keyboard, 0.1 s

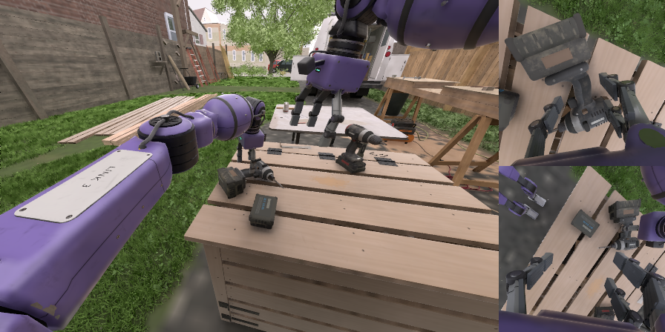R 163 149 413, -13 99 8, -16 -10 98, 106. L -4 376 637, -7 98 16, -34 -17 92, 76. Camera 1307, 0 52 85, 100 0 0

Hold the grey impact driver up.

L> a1 f14 w2
